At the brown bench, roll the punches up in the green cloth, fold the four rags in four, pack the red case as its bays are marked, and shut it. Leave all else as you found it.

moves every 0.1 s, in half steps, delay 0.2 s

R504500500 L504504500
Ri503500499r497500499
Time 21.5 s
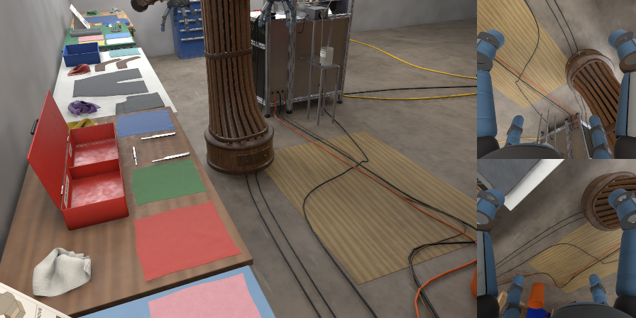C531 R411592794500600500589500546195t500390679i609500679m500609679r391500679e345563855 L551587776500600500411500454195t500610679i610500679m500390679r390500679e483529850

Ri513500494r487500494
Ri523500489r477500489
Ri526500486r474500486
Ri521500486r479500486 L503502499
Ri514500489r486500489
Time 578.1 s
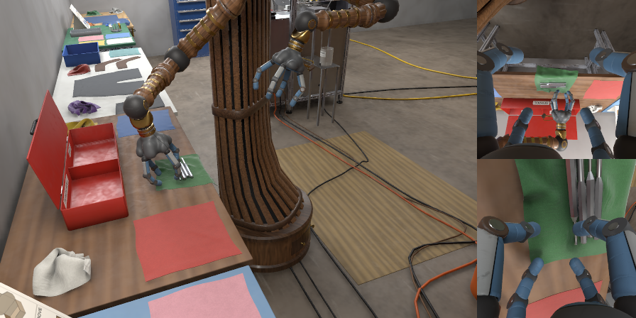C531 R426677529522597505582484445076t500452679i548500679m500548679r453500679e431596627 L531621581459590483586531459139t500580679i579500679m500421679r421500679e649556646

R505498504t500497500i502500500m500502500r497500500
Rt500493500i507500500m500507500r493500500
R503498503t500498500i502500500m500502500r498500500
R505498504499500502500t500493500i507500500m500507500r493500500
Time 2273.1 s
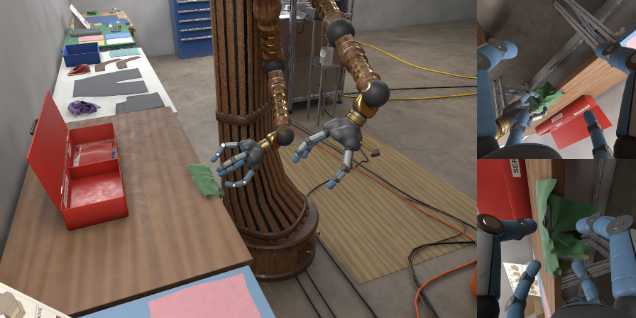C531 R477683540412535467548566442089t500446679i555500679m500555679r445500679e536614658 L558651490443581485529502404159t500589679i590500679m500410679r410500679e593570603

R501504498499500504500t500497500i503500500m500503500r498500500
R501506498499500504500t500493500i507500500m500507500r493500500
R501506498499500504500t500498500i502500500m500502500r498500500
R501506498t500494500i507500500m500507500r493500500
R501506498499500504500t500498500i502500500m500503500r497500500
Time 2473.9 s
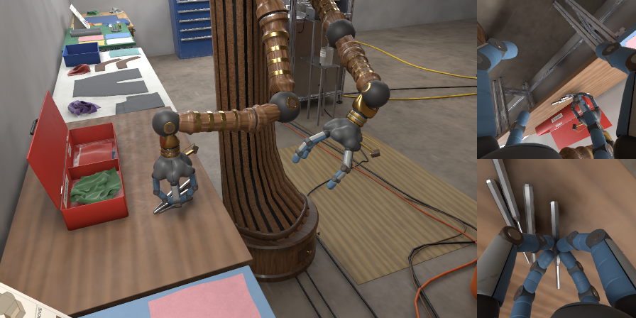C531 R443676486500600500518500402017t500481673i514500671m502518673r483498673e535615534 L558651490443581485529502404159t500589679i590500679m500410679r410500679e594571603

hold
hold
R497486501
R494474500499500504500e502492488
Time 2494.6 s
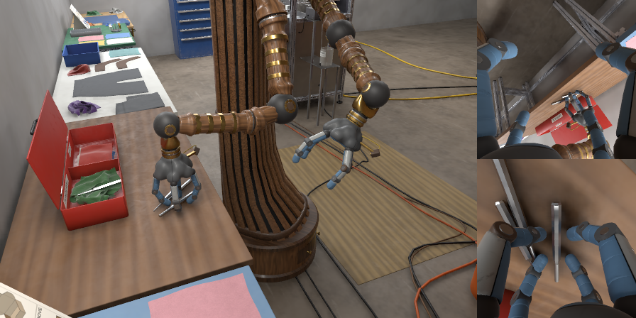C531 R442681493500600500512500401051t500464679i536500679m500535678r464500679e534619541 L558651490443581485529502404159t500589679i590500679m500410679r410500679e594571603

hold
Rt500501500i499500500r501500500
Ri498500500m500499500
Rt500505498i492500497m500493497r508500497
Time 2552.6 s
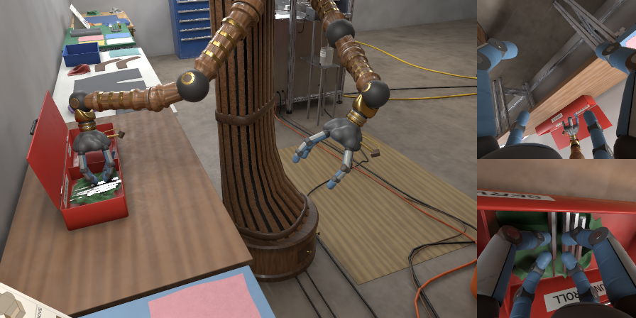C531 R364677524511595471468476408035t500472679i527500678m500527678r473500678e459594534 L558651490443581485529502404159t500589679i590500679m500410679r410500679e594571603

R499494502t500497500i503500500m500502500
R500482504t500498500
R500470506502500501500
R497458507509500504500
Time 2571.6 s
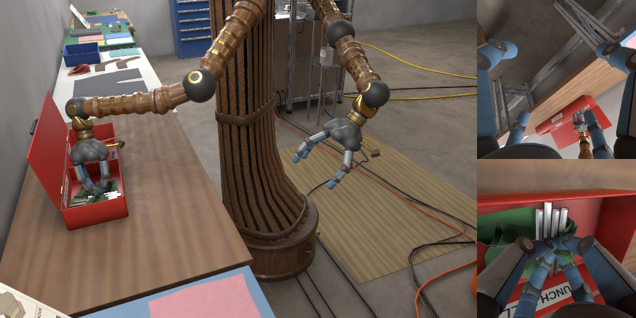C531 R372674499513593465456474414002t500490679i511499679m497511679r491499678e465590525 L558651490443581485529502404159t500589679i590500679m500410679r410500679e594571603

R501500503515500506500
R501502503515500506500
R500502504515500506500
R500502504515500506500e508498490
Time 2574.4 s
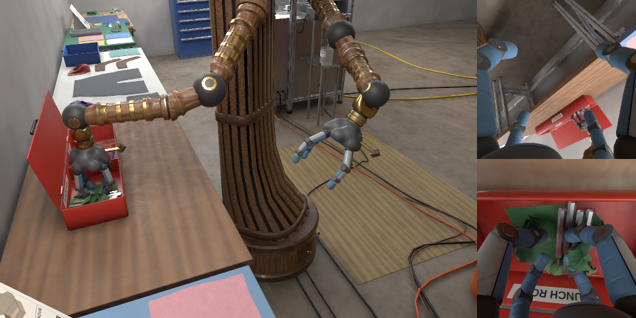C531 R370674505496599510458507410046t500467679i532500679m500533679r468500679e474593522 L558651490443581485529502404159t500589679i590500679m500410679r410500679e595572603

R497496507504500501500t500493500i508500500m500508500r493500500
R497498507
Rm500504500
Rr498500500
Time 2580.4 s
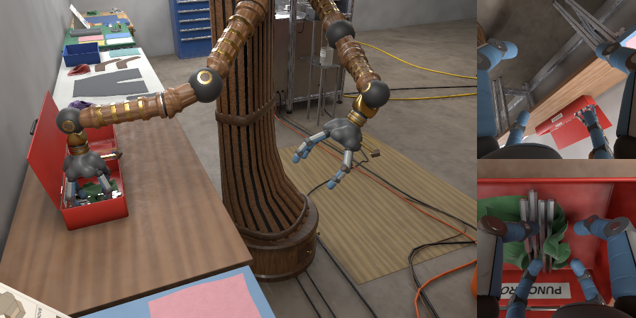C531 R371675490500600500458500409080t500450679i550500679m500550678r451500679e471588519 L558651490443581485529502404159t500589679i590500679m500410679r410500679e594571603

hold
hold
hold
R500496506502500501500
R498496512
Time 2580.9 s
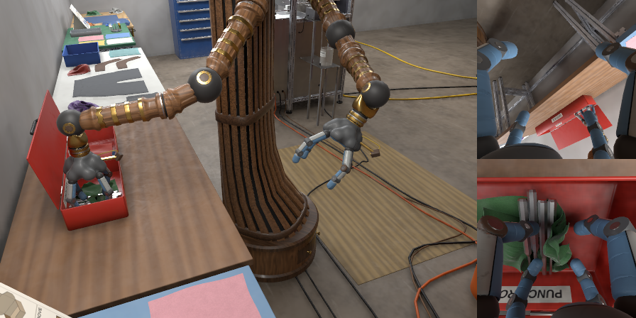C531 R371676490500600500458500409080t500450679i550500679m500550678r451500679e470589520 L558651490443581485529502404159t500589679i590500679m500410679r410500679e594571603

R495496513504500501500
R495496513504500501500
R496496511504500501500
R497498514504500501500
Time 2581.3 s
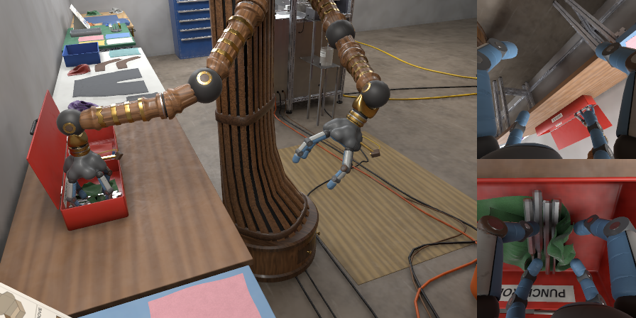C531 R371676492499600502458502409080t500450679i550500679m500550678r451500679e471589520 L558651490443581485529502404159t500589679i590500679m500410679r410500679e594571603

R497496514506500502500
R495496513
R495496513504500501500
R497498514504500501500
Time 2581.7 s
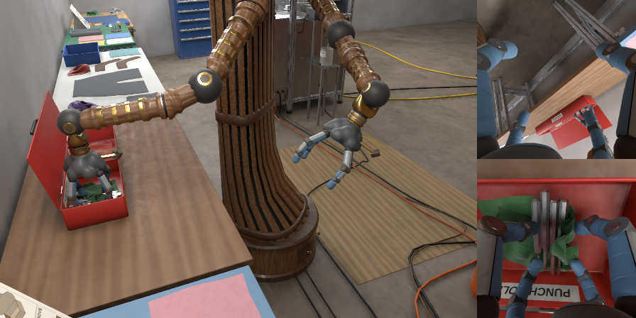C531 R370675495497600506458504409080t500450679i550500679m500550678r451500679e471589520 L558651490443581485529502404159t500589679i590500679m500410679r410500679e594571603

R498496512506500502500
R498496512506500502500
R495496513506500502500
R495496513506500502500
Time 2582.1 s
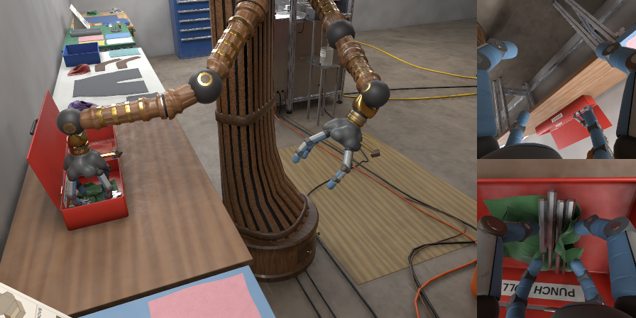C531 R369675497496599509458507409080t500450679i550500679m500550678r451500679e471590521 L558651490443581485529502404159t500589679i590500679m500410679r410500679e594571603

R497496514506500502500
R498496512506500502500
R498494512504500501500
R495494513504500501500
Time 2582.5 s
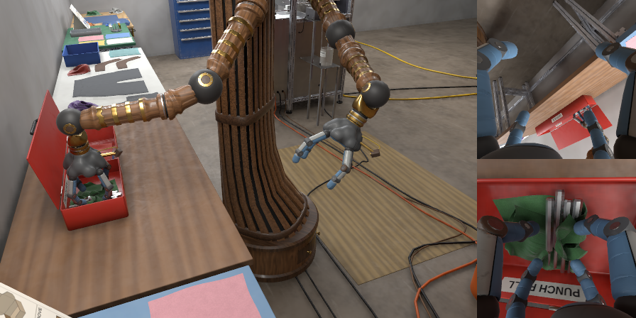C531 R368675499495599513458510410080t500450679i550500679m500550678r451500679e471590521 L558651490443581485529502404159t500589679i590500679m500410679r410500679e594571603

R495496513504500501500
R495498513504500501500
R497498514
R497498514502500501500
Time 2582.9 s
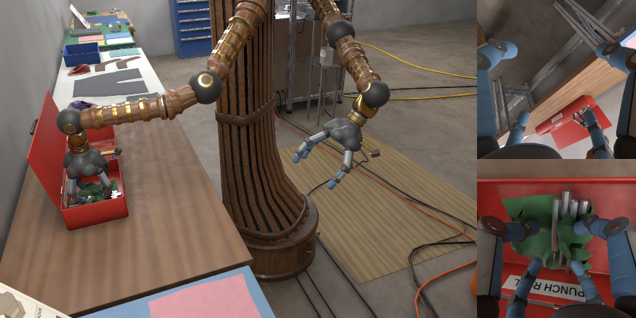C531 R367674501493598516458512410080t500450679i550500679m500550678r451500679e471590521 L558651490443581485529502404159t500589679i590500679m500410679r410500679e594571603

R495498513
R495498513502500501500
R495498513
R496498511502500501500
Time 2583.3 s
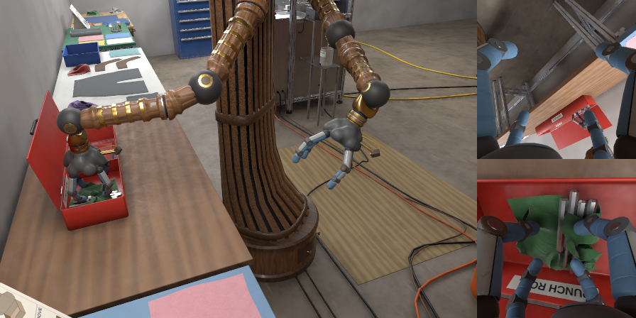C531 R366674504493598518458513410080t500450679i550500679m500550678r451500679e470591522 L558651490443581485529502404159t500589679i590500679m500410679r410500679e594571603

R499498508
R500498504
hold
hold
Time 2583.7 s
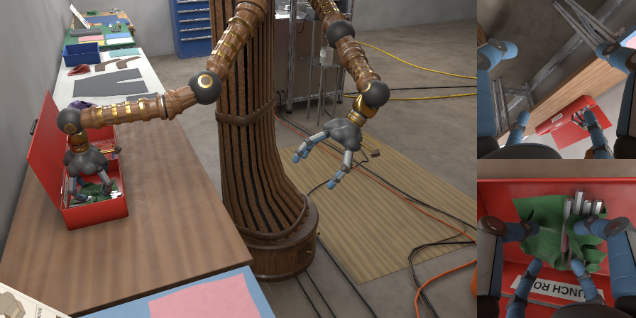C531 R366674505492598519458514410080t500450679i550500679m500550678r451500679e470591523 L558651490443581485529502404159t500589679i590500679m500410679r410500679e594571603

R497498507
R496500511
R497500514
R497498514
R497498514
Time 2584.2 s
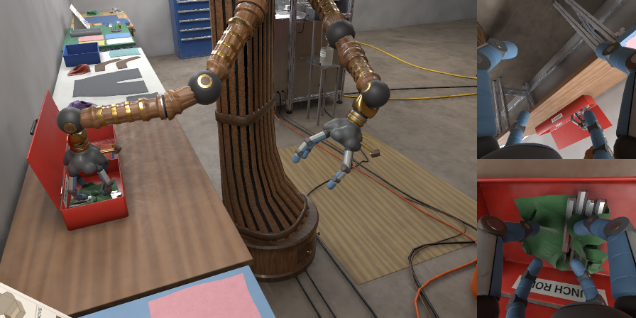C531 R365674506492598519458514410080t500450679i550500679m500550678r451500679e470592523 L558651490443581485529502404159t500589679i590500679m500410679r410500679e594571603

R497500514
R496500511
R496500511
R498498512
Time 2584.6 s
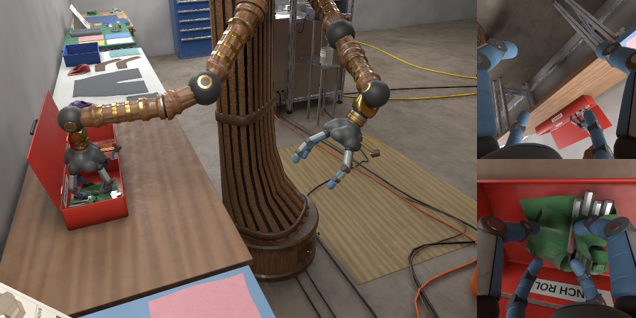C531 R365674509492598519458514410080t500450679i550500679m500550678r451500679e470592524 L558651490443581485529502404159t500589679i590500679m500410679r410500679e594571603

R497498514
hold
hold
hold
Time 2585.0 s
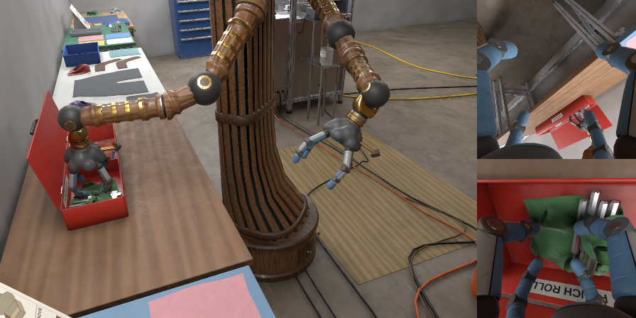C531 R364674510492598519458514410080t500450679i550500679m500550678r451500679e469593524 L558651490443581485529502404159t500589679i590500679m500410679r410500679e594571603

hold
R499480502
R499460502e499484485
R499452502
R501454503
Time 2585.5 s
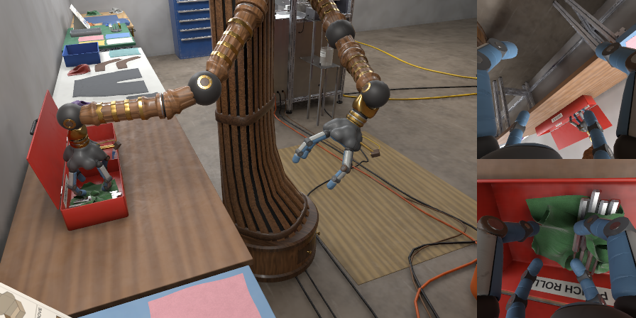C531 R364671511492598519458514410080t500450679i550500679m500550678r451500679e470592524 L558651490443581485529502404159t500589679i590500679m500410679r410500679e594571603

R505458498500500500500
R510464491497500503500
R511466489496500505500
R511468489497498503500
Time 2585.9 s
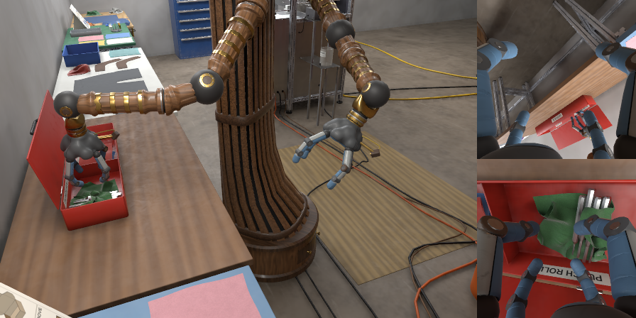C531 R365662510492598518458513410080t500450679i550500679m500550678r451500679e472590521 L558651490443581485529502404159t500589679i590500679m500410679r410500679e594571603

R511466489497498503500
R512466490496500505500
R513466488496500505500
R511468487497498503500t500498500i502500500m500502500r498500500
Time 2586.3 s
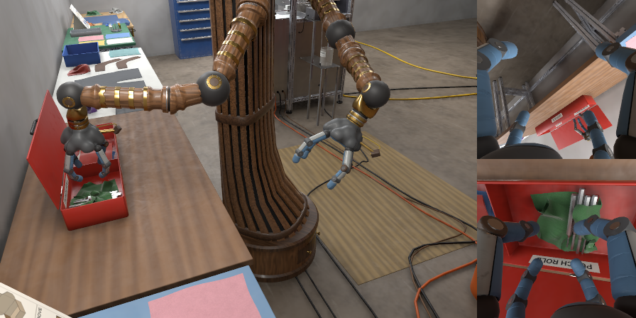C531 R367655507488598515458509410080t500450679i550500679m500550678r451500679e476591518 L558651490443581485529502404159t500589679i590500679m500410679r410500679e594571603

R517476478500498504500
R522484470504500506500t500497500i502500500m500503500r497500500
R524490464508500507500t500497500i503500500m500503500r497500500
R524490464508498507500r497500500e525496486
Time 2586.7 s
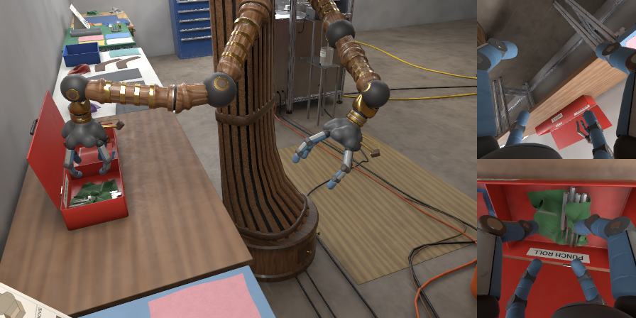C531 R370649502484598514459506409083t500449679i551500679m500551678r449500679e482592516 L558651490443581485529502404159t500589679i590500679m500410679r410500679e594571603

R524488464508498507500t500497500i503500500m500503500r496500500
R524486464506500507500i503500500
R526488465506500507500t500496500i504500500m500504500r496500500
R526488465506498507500t500498500r498500500
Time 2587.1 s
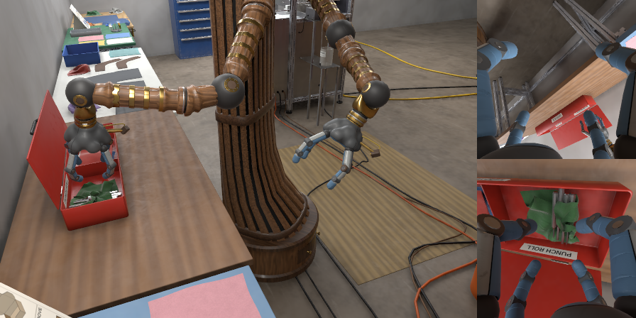C531 R376646493478596520459510409090t500445679i554500679m500555679r445500679e488592514 L558651490443581485529502404159t500589679i590500679m500410679r410500679e594571603

R523490466508498507500t500496500i504500500m500504500r496500500
R521490465506498507500
R514492480t500498500r498500500
hold
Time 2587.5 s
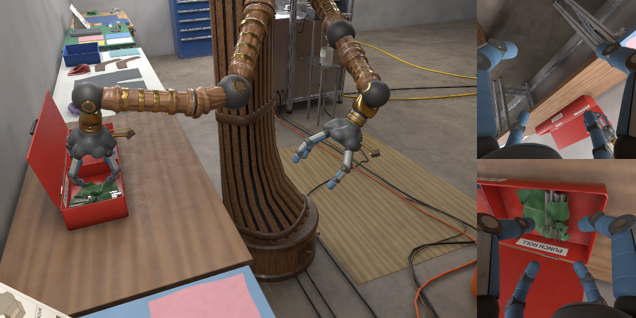C531 R381644485473593525459512410098t500441679i559500679m500558679r442500679e493592512 L558651490443581485529502404159t500589679i590500679m500410679r410500679e594571603

R499498504500500500500
hold
Rt500503500i497500500m500498500r503500500
R494504504495500496500t500503499i495500499m500496499r504500499
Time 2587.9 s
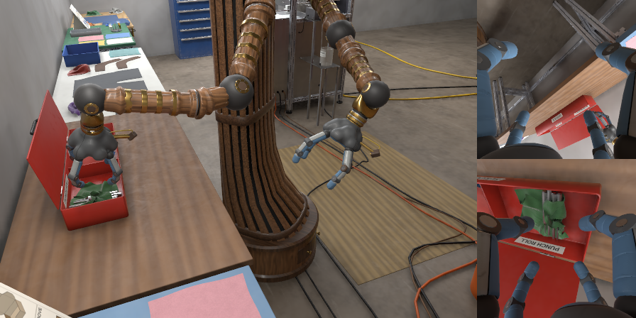C531 R382644483472593525459513410100t500440679i560500679m500559679r440500679e495592512 L558651490443581485529502404159t500589679i590500679m500410679r410500679e594571603

R488510504492502493500t500509498i487500497m500488498r512500498
R485512505491502490500t500504500i496500500m500497500r503500500
R485512507491500490500t500503501i497500501m500497501r503500501
R485510505491500490500t500503501i498500501m500498501r502500501
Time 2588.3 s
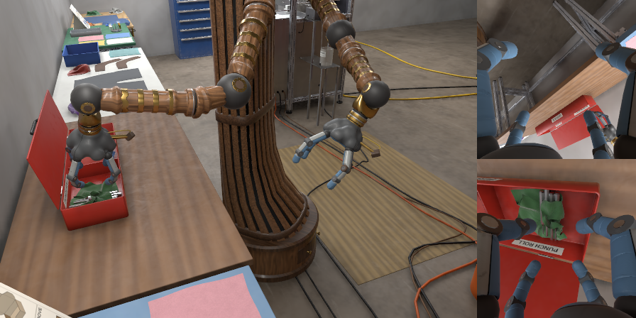C531 R381645483475594522459511409086t500447678i552500677m500553677r448500677e493591511 L558651490443581485529502404159t500589679i590500679m500410679r410500679e594571603

R485510505491502490500t500504501i496500501m500494501r504500501
R485512505491502490500t500505500i495500500m500496500r504500500
R485512505490500492500t500505500i495500500m500494500r506500500
R485510505490500492500t500506500i495500500m500495500
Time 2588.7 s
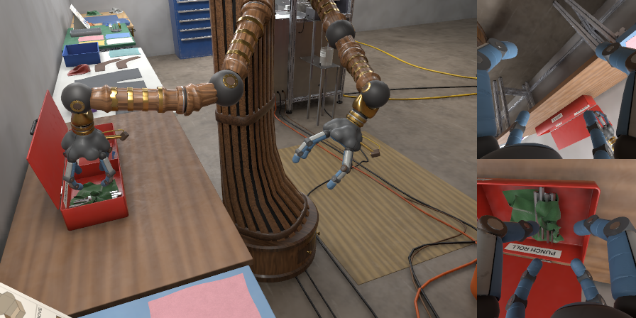C531 R378648484483597516459508409079t500450679i549500679m500549679r450500679e487588511 L558651490443581485529502404159t500589679i590500679m500410679r410500679e594571603

R485512505491502490500t500508500i493500500m500493500r507500500
R485512507491502490500t500505500i495500500
R485512505491500490500t500506500i493500500m500494500r507500500
R485512505490500492500t500505500m500495500r510500500
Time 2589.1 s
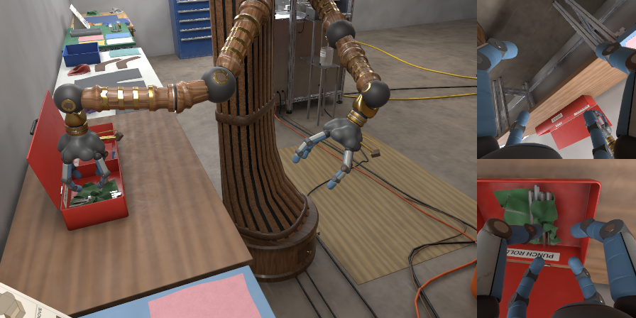C531 R375652484490599510459505409065t500459679i542500679m500543679r457500679e481586512 L558651490443581485529502404159t500589679i590500679m500410679r410500679e594571603

R485510505490500492500t500507500i493500500m500493500r507500500
R487512506491502490500m500490500r505500500
R487512506491502490500t500505500i495500500m500493500r505500500
R490514503491500495500t500505500i495500500m500495500r505500500
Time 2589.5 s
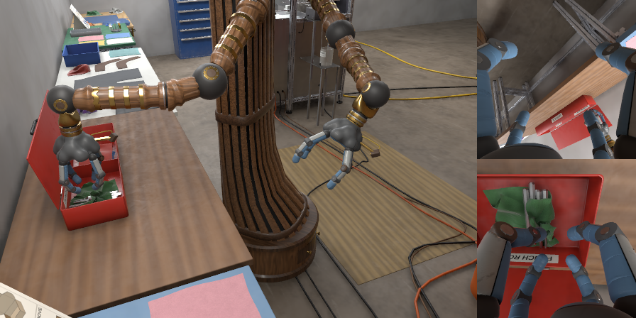C531 R372655484496600504459502409051t500466679i536500679m500536679r466500679e475583513 L558651490443581485529502404159t500589679i590500679m500410679r410500679e594571603

R496516499493500497500t500505500i495500500m500495500r505500500
R501520498494500498500t500505500i494500500m500495500r505500500
R503520499496500499500t500505500i494500500m500495500r505500500
R500520500496500499500t500502499i497500499m500498499r503500499e492496504
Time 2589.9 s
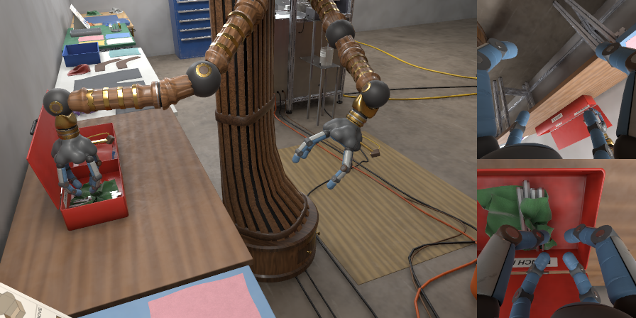C531 R371658484501600498458499409037t500472679i530500679m500528679r471500679e470582515 L558651490443581485529502404159t500589679i590500679m500410679r410500679e594571603

R498518499494500500500t500506497i492500496m500491496r509500496
R498518499494500500500t500502500i497500500m500498500r502500500
R502520501496500499500t500501500i497500499m500498499r503500499
R500518500496500499500t500507497i489500495m500490495r510500495
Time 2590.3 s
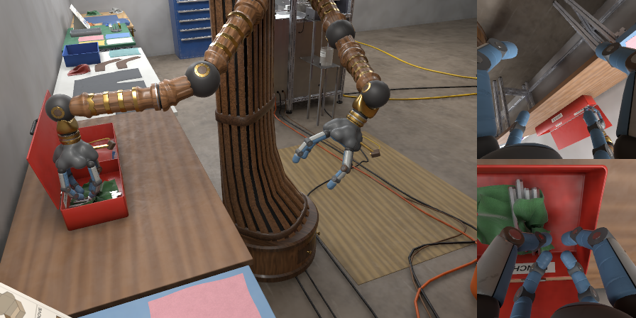C531 R371663483502600495458496409025t500478677i523500677m500522677r478500677e469582515 L558651490443581485529502404159t500589679i590500679m500410679r410500679e594571603

R498518499494500498500t500502501i498500501m500498501r502500501
R500518500494500498500t500504499i494500498m500494498r506500498
R499518502496500499500t500497503i505500504m500506504r495500504
R499518504496500499500t500501500i499500500m500499500r501500500
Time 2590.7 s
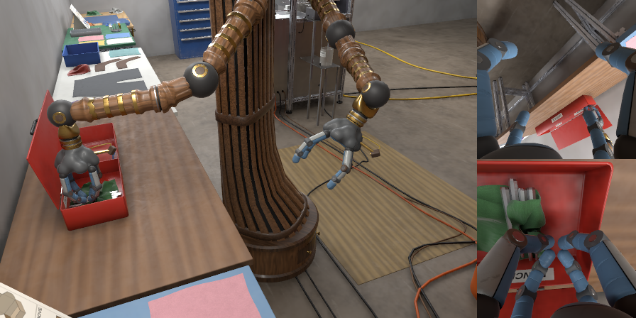C531 R371668482503600492458494409017t500481677i517500677m500517676r482500676e468583517 L558651490443581485529502404159t500589679i590500679m500410679r410500679e594571603

R499520504494500498500t500508496i490500495m500490495r510500495
R499520504494500498500t500499500i502500501m500501501r499500501
R499518504496500500500t500497502
R499510504i507500504m500507504r493500504
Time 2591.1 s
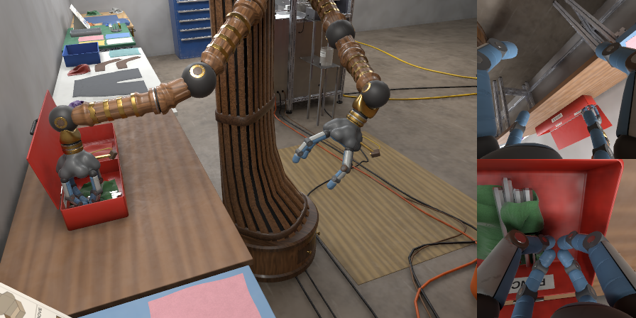C531 R371672482505599489458492410008t500485676i513500675m500513675r487500675e466584519 L558651490443581485529502404159t500589679i590500679m500410679r410500679e594571603

R499502502498500499500
hold
hold
R498498512504500501500
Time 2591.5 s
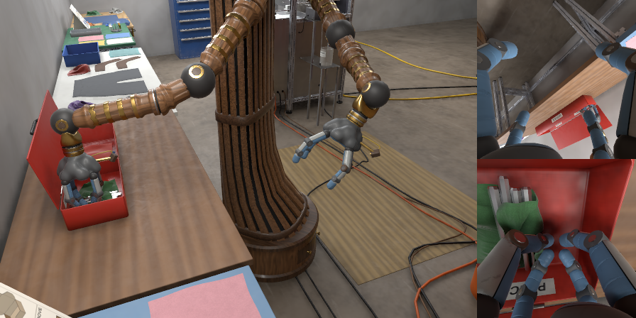C531 R370675481505599487458490410020t500480679i520500679m500520679r480500679e465584520 L558651490443581485529502404159t500589679i590500679m500410679r410500679e594571603

R496496518507500503500
R495496519507500503500
R493496519507500503500
R493498519509500504500
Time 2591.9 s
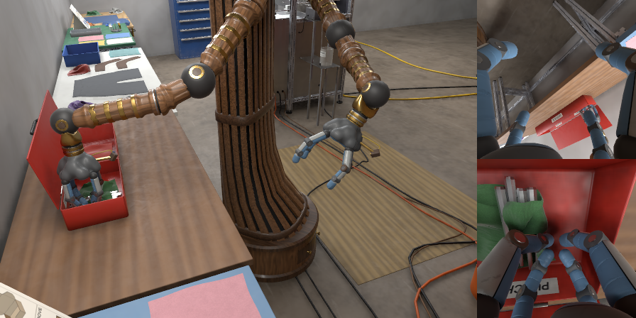C531 R370674484504599490458493409020t500480679i520500679m500520679r480500679e466585520 L558651490443581485529502404159t500589679i590500679m500410679r410500679e594571603

R496498518509500504500
R495498519509500504500
R494496517507500503500
R494496517507500503500
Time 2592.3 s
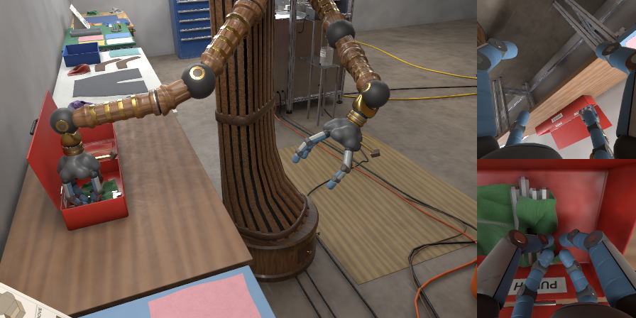C531 R368674487501600497458498409020t500480679i520500679m500520679r480500679e466585520 L558651490443581485529502404159t500589679i590500679m500410679r410500679e594571603

R496498516509500504500
R496500516509500504500
R494500515509500504500
R494498515507500503500
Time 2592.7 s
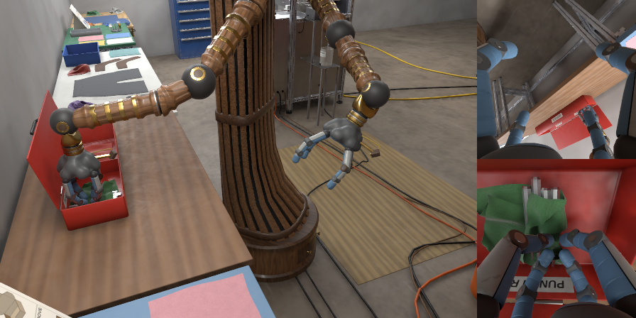C531 R367674490499600504458503409020t500480679i520500679m500520679r480500679e466586521 L558651490443581485529502404159t500589679i590500679m500410679r410500679e594571603

R497498514507500503500
R497500514509500504500
R497500514509500504500
R496500516506500502500
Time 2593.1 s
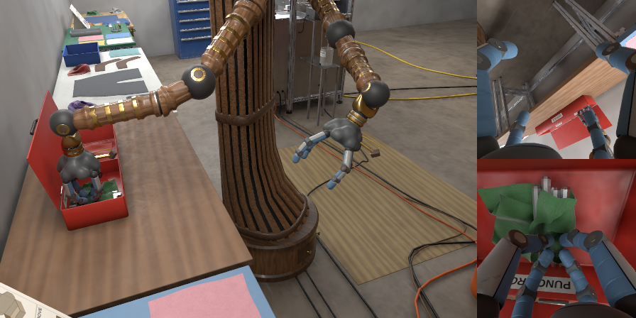C531 R366674493496599510458508409020t500480679i520500679m500520679r480500679e466586521 L558651490443581485529502404159t500589679i590500679m500410679r410500679e594571603

R497500514504500501500t500499500i501500500m500501500r499500500
R495500513504500501500
R495500513504500501500
R497500514504500501500
